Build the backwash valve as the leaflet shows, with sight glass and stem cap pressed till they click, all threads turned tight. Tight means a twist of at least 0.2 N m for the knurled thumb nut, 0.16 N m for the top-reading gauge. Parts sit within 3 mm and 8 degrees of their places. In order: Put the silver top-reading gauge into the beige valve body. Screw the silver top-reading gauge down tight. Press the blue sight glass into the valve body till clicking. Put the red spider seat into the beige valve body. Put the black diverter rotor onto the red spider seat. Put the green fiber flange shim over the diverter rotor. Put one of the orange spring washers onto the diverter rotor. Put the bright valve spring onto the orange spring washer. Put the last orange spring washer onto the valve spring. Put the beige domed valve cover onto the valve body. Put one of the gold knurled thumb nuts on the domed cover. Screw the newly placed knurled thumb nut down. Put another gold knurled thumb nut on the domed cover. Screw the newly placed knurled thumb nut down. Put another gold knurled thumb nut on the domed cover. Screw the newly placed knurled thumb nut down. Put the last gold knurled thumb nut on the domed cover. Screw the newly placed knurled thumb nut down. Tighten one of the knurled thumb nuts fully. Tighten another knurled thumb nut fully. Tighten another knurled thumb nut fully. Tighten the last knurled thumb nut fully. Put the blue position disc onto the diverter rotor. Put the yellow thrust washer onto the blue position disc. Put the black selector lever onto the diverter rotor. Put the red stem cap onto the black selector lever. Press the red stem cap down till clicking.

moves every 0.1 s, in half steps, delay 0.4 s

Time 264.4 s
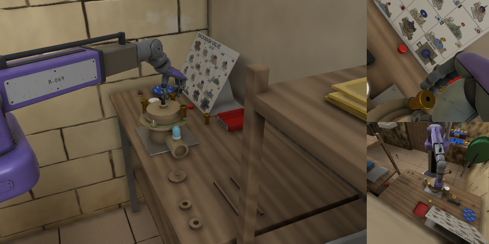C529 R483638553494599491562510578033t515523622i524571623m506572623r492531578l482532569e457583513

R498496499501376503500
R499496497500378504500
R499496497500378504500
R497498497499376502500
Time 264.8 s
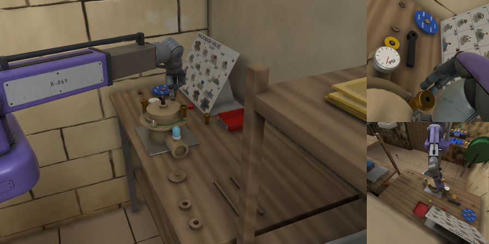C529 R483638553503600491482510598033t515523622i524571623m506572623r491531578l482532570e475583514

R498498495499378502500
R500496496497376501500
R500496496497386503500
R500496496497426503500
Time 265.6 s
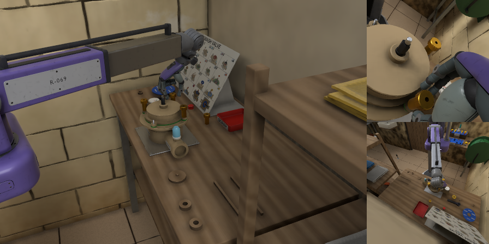C529 R483638553509600503404510472033t515523622i524571623m506572623r491531578l482532570e487583544

hold
Rt500503500i500498500m500496500
Rt500504500i500496500m500494500
Rt500504500
Rt500504500i500496500m500494500
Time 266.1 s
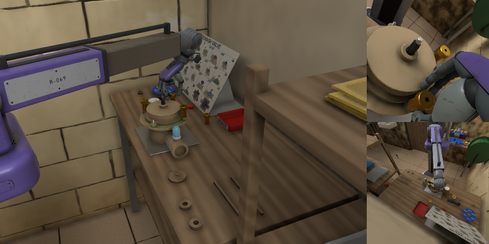C529 R483638553508600503406509466033t515523622i524571623m506572623r491531578l482532570e487583545

Rt500504500i500496500m500495500
Rt500499500i500496500m500494500
Ri500496500m500500499
Rt500504499i500499500m500497499
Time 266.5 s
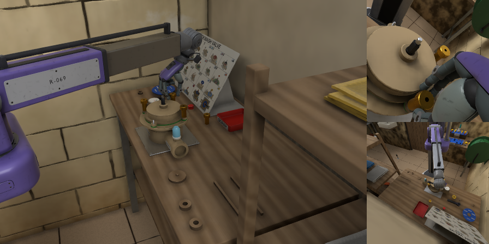C529 R483638553508600503406509467024t515527622i524567623m506565623r491531578l482532570e487583545

Rt501512497i499496499m500493497r500499497l501500498
Rt501517495i498493498m500490496r500499496l502499496
R501498498500526500500t501513496i499494498m500492497r500499496
R501498498500570500500m499491497r500499496l502499496
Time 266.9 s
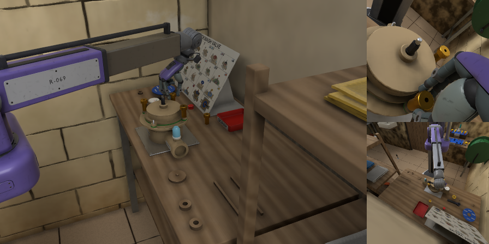C529 R483637553508600503406509467023t515526622i524565623m506564623r491531578l482532570e487583545

R501498498500606500500i499494499r500499496l501499496
R501496498500622500500t501514496i499493498m499490496r500499496l501499496
R501496498500624500500t502516495i499492498m500489496r500499496l501499496
R501498498503624499500t502518495i499491498r500499496l501500497
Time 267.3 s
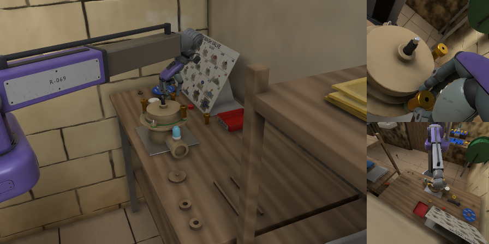C529 R483638553509600501401509487020t515529621i524564623m507563623r491530575l483531566e488583541

R501498498503624499500t502518494r500499496
R502498496501624498500r500499496l500500498
R502498496501624498500m499489495r500499496l500500498
R502498496501624498500
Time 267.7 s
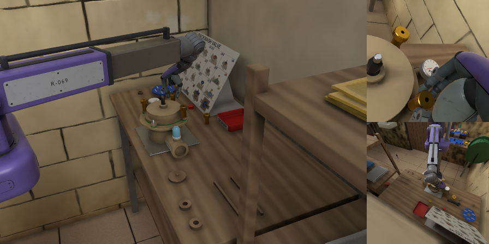C529 R483638553507600493425510565020t515529622i524564622m507563623r492529570l484530560e485583524

R501498494501622498500
R500498496501624498500r500501497l500501499
R500498496502624496500
R500496496502622496500
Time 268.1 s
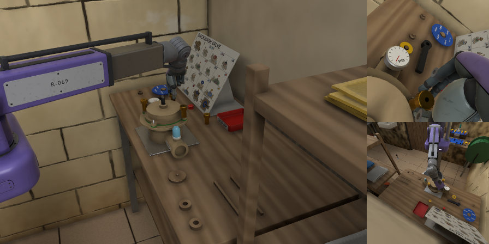C529 R484638553499599490501510599019t515529622i524564623m507563623r492528567l484530558e470583512

R500496496499622497500
R500498496499622497500
R498498495499624497500
R498496495499626497500
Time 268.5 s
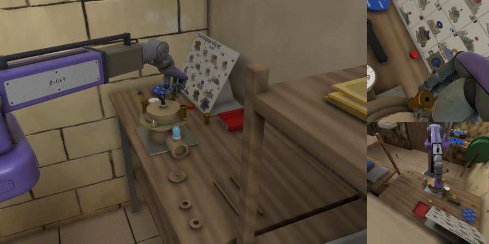C529 R484638552492599494576510564019t515529622i524564623m506563623r492528565l483531556e453583515

R497496497498624499500
R497498497498622499500
R497498497497624501500
R497496497497624501500
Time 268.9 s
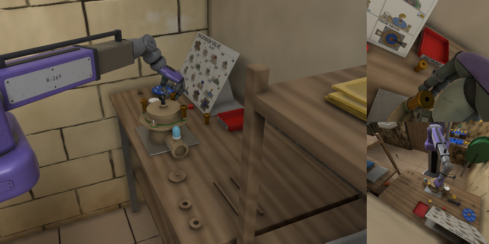C529 R484638552490600502598510484019t515529622i524564623m506563623r492528565l483531556e447583530

R499496497497624501500
R497498497497622501500
R496498498499596502500
R499496497499552502500
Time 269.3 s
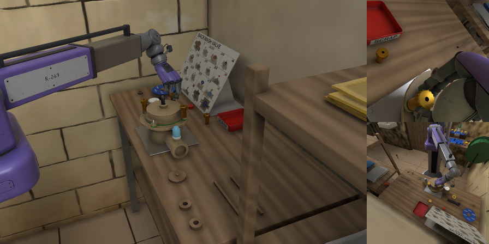C529 R483638552495600509552510415019t515529622i524564623m507563623r492528565l483531556e455583548

R499496497
Rt503515495i498493498m499490496r500501498
Rt502512497i498494499m499491497
Rt502509498i499496499m500493498r500500499
